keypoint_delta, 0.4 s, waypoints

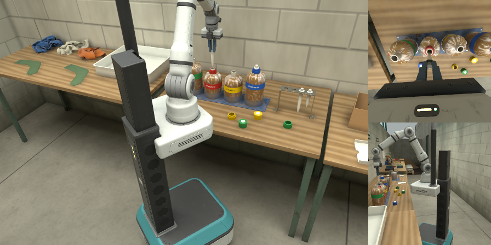R 113 657 1565, 1 100 1, 90 0 -44, 12. Base. Camera 966, -5 60 80, 100 8 0

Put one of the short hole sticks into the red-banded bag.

R501544500510499495488500505 B500500500
